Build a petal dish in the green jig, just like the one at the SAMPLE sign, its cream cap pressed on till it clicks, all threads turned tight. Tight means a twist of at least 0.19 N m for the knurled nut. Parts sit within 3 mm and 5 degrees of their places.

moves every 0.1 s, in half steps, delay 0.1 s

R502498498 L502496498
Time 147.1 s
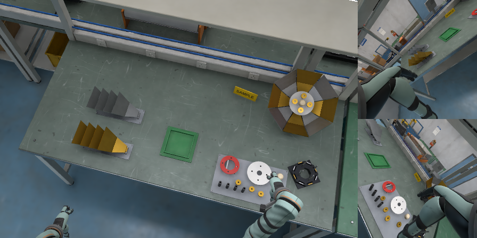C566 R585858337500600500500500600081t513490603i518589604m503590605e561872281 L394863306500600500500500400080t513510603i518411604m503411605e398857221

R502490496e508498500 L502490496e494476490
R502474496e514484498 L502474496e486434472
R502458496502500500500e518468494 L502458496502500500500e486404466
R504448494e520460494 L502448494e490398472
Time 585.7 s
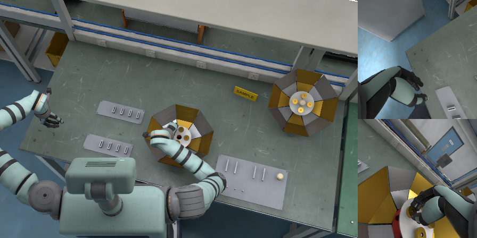C566 R488900412502600503552497585006t505531603i521550605m506550603e534879348 L366876414560580499579441516016t513475605i520446605m506446606e328792360

R506520494498536500500t508504500
R506518492498538500500i499498500e442522483
R506518494498538500500t509507499i499497500m500499501
R506520494498536500500t509506499
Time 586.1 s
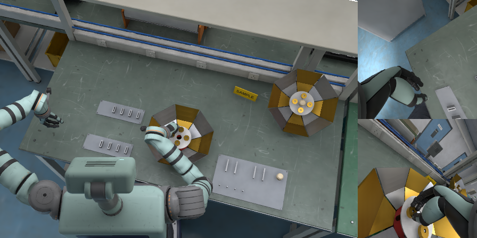C566 R488900412502600502572497569006t504531603i521549604m505550603e520884345 L366876414560580499579441516016t513475605i520446605m506446606e328792360

R506520494498534500500t510504500i498498500m500500501
R504520492498522500500t510502500i498500500m500501501
Rt510500501m500502502
Rt509499501i499500500m500502502
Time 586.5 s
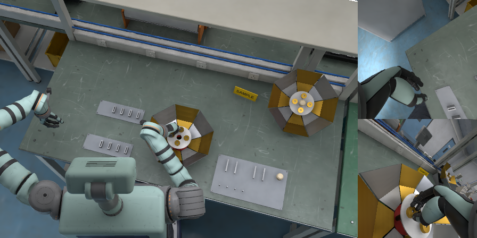C566 R488900412503600502585497552005t504532602i521549605m505550603e508886343 L366876414560580499579441516016t513475605i520446605m506446606e328792360

Rt509500501m500501502
R506518494t509504500i498498499m500500501
R506512494i498497499
R504506494498502502500m500500501e488504490
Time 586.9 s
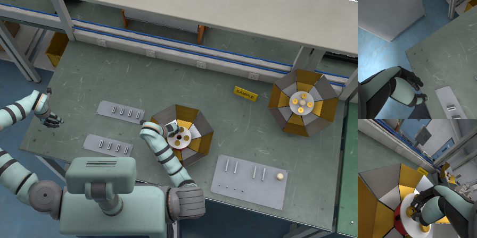C566 R488900412503600502586496552006t505531602i521550605m505550603e507886343 L366876414560580499579441516016t513475605i520446605m506446606e328792360

R504498496t508505499e480502490
R504492496
R502488496t505503499i499498499m500501500
R502488498t504499500i499500500m500502501
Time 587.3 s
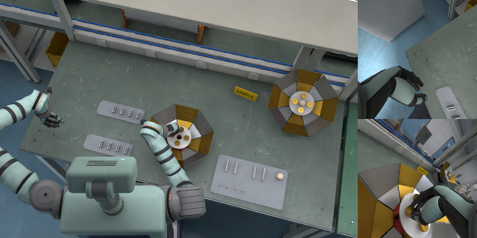C566 R489900412502600501586498551007t509530603i520551605m505550604e504887341 L367875414560580499579441516016t513475605i520446605m506446606e328792359

Rt501492502i500505501m500504501
Rt500494502i501503501m500501501
R504498498500488500500t500500501i501500500
R506498496500472500500t500500501i501500500
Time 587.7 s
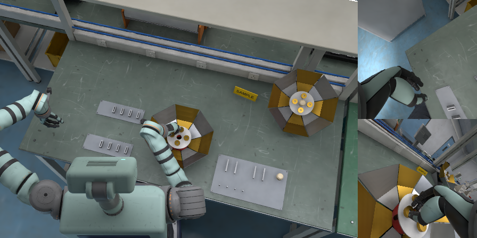C566 R489898412502600501586498551012t513528604i520552605m505552605e503887341 L366875414560580499579441516016t513475605i520446605m506446606e328792359

R512498496500448502500t500504499i500499500
R516498496500424502500t500499500
R518498494500408502500
R518498494498400502500
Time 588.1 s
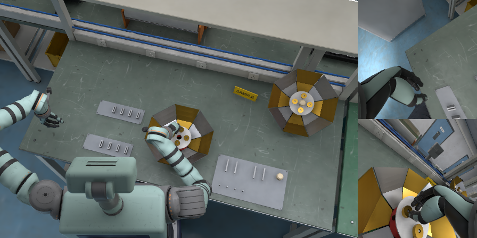C566 R490898411502600502560497580009t513530604i520551605m505551605e525884343 L366876414560580499579441516016t513475605i520446605m506446606e328792359

R518498494498398502500
R518496494498398502500
R518496494498398502500
R516496496498398504500
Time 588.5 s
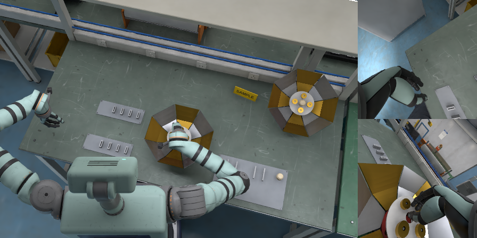C566 R494899410502600502487498599010t513528604i520551605m505551605e558863345 L367875414560580499579441516016t513475605i520446605m506446606e328792359

R518496496498398504500
R520496498498398504500
R520494500498400504500e508452530
R516492500500402504500e488486534
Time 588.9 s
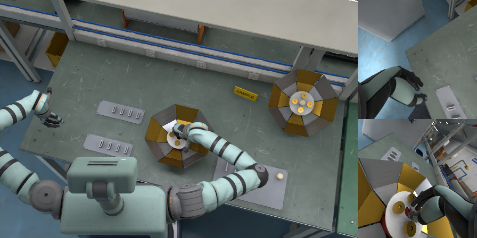C566 R498899409500600500421500561010t513528604i520550605m505551605e570843347 L367875414560580499579441516016t513475605i520446605m506446606e328792359

R514494498500400504500e475504542
R514494498498398502500
R512496496498398502500
R514496496498398500500
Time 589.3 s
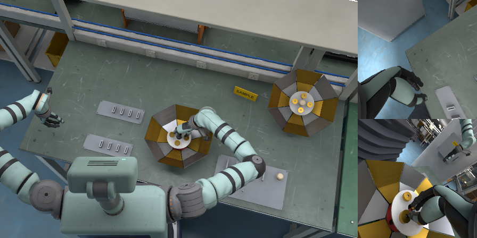C566 R502899409499600500401499489010t513528604i520550605m505551605e566842356 L367875414559580499579441516016t513475605i520446605m506446606e328792359

R514496496500402500500
R512496496500410500500
R508496498500432498500
R506496498500456498500
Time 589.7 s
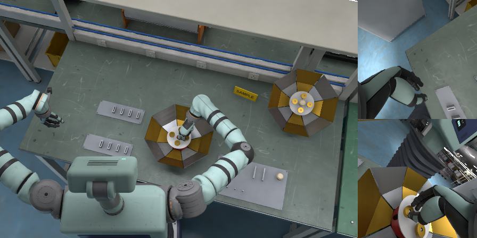C566 R505899408498600499434498425010t513528604i520550605m505551605e556841368 L367876414559580499579441516016t513475605i520446605m506446606e328792359

R504496498500478498500
hold
hold
R500502496
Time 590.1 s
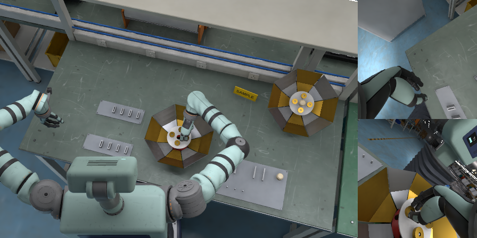C566 R506898408499600498450498413010t513528604i520550605m505551605e553840371 L367875414560580499579441516016t513475605i520446605m506446606e328792359

R498506496
R498506498
R500506498
R502510498500504500500m500500501
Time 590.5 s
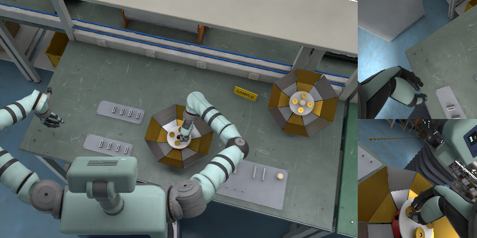C566 R505900408500600498450498413010t513528604i520551605m505551605e553841371 L367875414560580499579441516016t513475605i520446605m506446606e328792359

R502514498500508500500
R502518500500516500500i500501500
R502520500498524500500
R502522500498536500500
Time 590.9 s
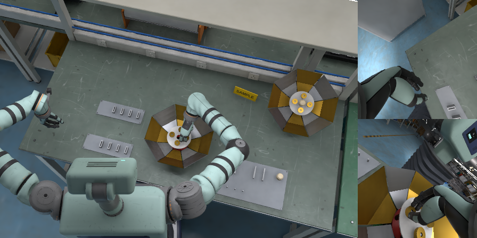C566 R505900408499600499445499417010t513528604i520550605m506551604e554842370 L366875414560580499579441515016t513475605i520446605m506446606e328792359

R502522500498544500500t501503499i500499500
R504520500498548500500t501509498i499496499m499498500
R504520500500548500500t502515495i499493498m499495498
R504520500500548500500t503518494i498492498m499493498
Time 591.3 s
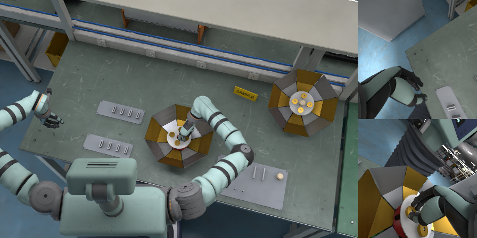C566 R505900408498600499422498438010t511528604i520550605m506551604e558843365 L366875414560580499579441516016t513475605i520446605m506446606e328792360

R502520500498548500500
R502520500498548500500t505514495i498494498m500498500
R502520502500548498500t505511497i498495499m500502501
R502520502500548498500t505507498i499497499m500504501
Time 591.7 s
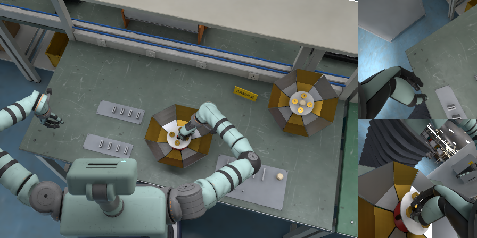C566 R505900407498600499405498469004t508530603i521550605m505544602e564843358 L367875414560580499579441515016t513475605i520446605m506446606e328792360

R502520502500548500500t505504500i499498500m500505502
R504520502502548500500t506502500i499500500
R504520502500548500500t506501501m501504502
R504520502500550500500t507500501i499502501
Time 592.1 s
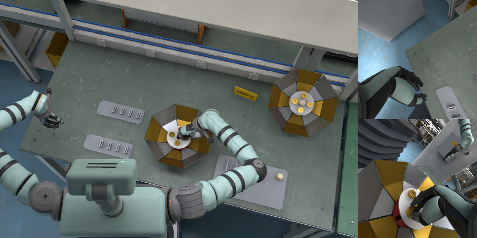C566 R505900407498600500400498505005t506531603i521549604m505548603e569842351 L366875413560580499579441515016t513475605i520446605m506446606e328792360

R504518502500550498500t507499501
R504518500498548500500t507498501m500504502
R506518500498548500500
R508520500500548500500
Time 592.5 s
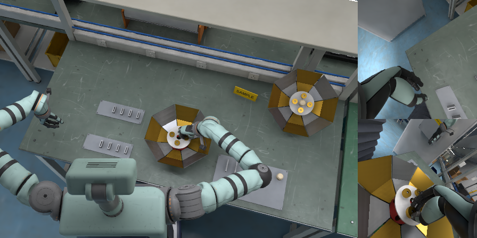C566 R505900407498600501409498540006t505530603i521549604m506549603e572840345 L366875414560580499579441516016t513475605i520446605m506446606e328792360

R508520500500550500500t508502501i499501501m500501502
R508520500498550498500t508504499i499500500m500500501
R508520500498548498500t508507499i499499500m499498501
R510520500498548500500t508505499m499498501
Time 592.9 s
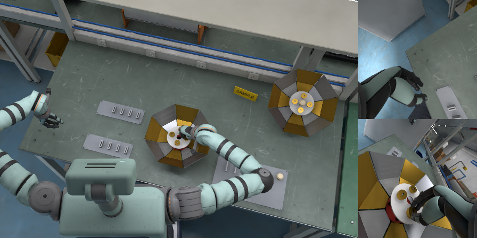C566 R504900407499600502429498570007t505530603i520548604m506551603e574842341 L366875413560580499579441516016t513475605i520446605m506446606e328792360

R510520500498550500500t508507499
R508518500498550500500m500499501
R508518498498550500500t508505499
R508518498498550500500t509504500i499499500m500500501
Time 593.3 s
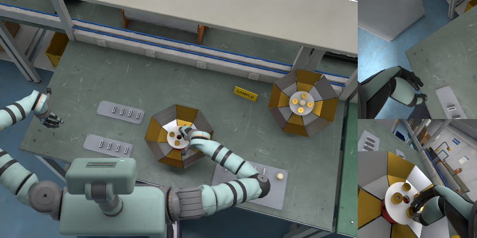C566 R505900407499600502458498591006t504531603i520549604m506550603e571849338 L366875414560580499579441516016t513475605i520446605m506446606e328792360

R508518498498548500500t509502500i499500500
R510518496498542500500i499501500m499500501
R510518496498532498500t508502500
R510518498498518498500t507504500i500499500m499498501
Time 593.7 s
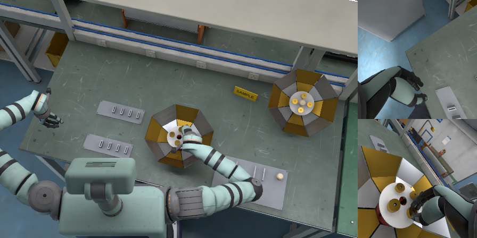C566 R504900407500600503491497600007t506530603i520549604m506552603e566858337 L366876414560580499579441516016t513475605i520446605m506446606e328792360

R510518498t507508498i499496499m499496500
Rt507513496i498494498m500495499
Rt507511496
R508518498498504500500t507509498i498495499m500497500
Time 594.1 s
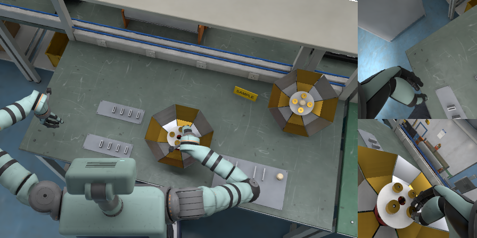C566 R505900407501600503498497600006t507531603i521550605m505549603e564860337 L366875414560580499579441516016t513475605i520446605m506446606e328792360

R508518498498516500500t507508498i498496499m500498500
R508518498498528500500t507507499
R508518496498534500500t507505499i498497499m500499501
R508518496498538500500t507504499i499498499
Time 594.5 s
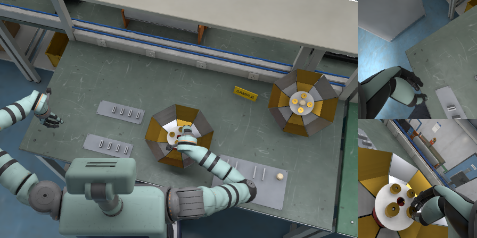C566 R504900407501600503512497599006t505531603i521550605m506550603e562864337 L366876414560580499579441516016t513475605i520446605m506446606e328792360

R508518496498538500500t508502500i499499500m499500501
R508518494496538500500
R508518494496538500500t509504500m499499501
R508518494498534500500t507506499i499498500m500498501
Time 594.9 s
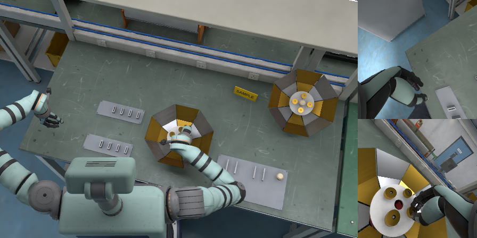C566 R504900408501600502538498592006t507531603i521549604m505550603e553872337 L366876414560580499579441516016t513475605i520446605m506446606e328792360

R508518494498520500500t507507498i498497499m500498500
Rt507506499
Rt507505499i498498499m500498501
Rt507504499m500499501
R508518494498504500500
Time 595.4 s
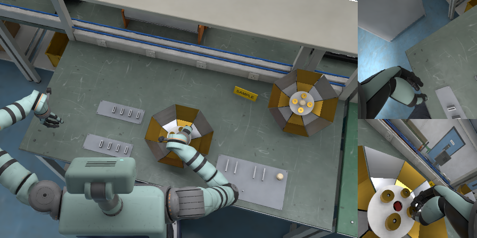C566 R504900407501600502548497588006t507532603i521550605m505550603e546877337 L366876414560580499579441516016t513475605i520446605m506446606e328792360

R508518494498516500500t507505499m500498501e482512498
R508518494498528500500t507507498i498496499e460524497
R506518494498536500500t507509498i498495499m499497500e444532493
R506518496498538500500
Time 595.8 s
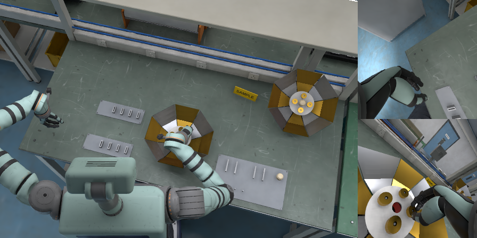C566 R505900407502600502560497580006t506531602i521550605m506549603e542880337 L366876414560580499579441516016t513475605i520446605m506446606e328792360

R506518496498538500500
R506518494498538500500t508507499i498496499
R506518494496536500500t509503500i498498500m500501501
R506518494496532500500t509501501i498499500m500502502
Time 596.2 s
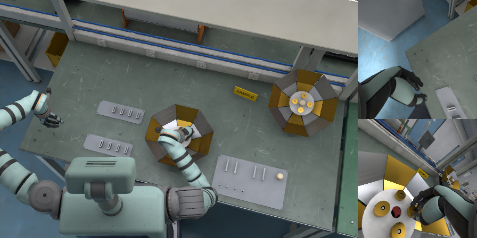C566 R504900408502600502579497561004t504533602i522549604m505548603e526886336 L366876414560580499579441516016t513475605i520446605m506446606e328792360

R508518492498520500500t508499501i498500501
R508518492t507498501i498501501m501502502
hold
Rt506497501i498502500m500503502
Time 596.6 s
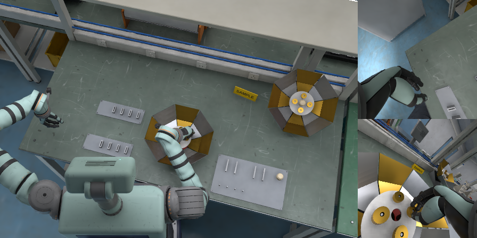C566 R504900408502600502585497552005t507532603i521549605m505549603e518888335 L366876414560580499579441516016t513475605i520446605m506446606e328792359

hold
R506512494t506497501
R506504494t506500501i499499500m500502502
R508498492t506504499i499496499m500500501
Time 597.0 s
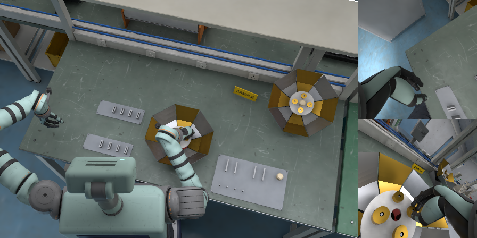C566 R504900408502600501585497552007t509531603i520551605m505549603e517888335 L366876414560580499579441516016t513475605i520446605m506446606e328792359

R506490494t504507498i499495499m500498500
R502488496t502505499i499497499m500499500
R500490498500502500500t500498501i500501500m500502501e496498506
R500494498t499491502i500505501m500505501
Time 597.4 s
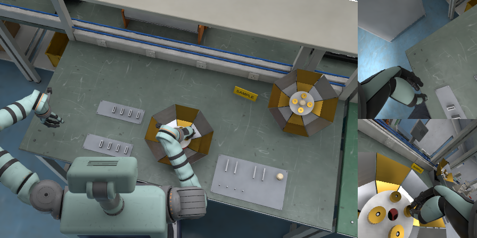C566 R505898407502600501586498551001t513535602i520548604m505549604e515889335 L367875414560580499579441516016t513475605i520446605m506446606e328792359

R502496498500498500500t499493502i500503501m500502501
R502498498500486500500
R502500500500472500500
R504498500500446502500e618468508
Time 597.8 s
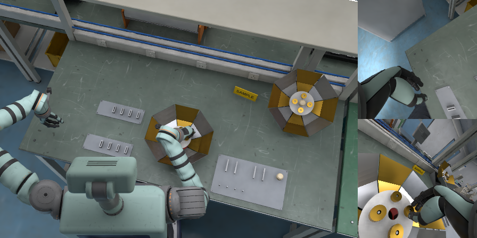C566 R505898407503600501582497557012t512527604i520552605m505551605e518888335 L366876414560580499579441516016t513475605i520446605m506446606e328792359

R504498498500420502500
R504498496500408502500
R504498498498402502500
R502498498498398502500
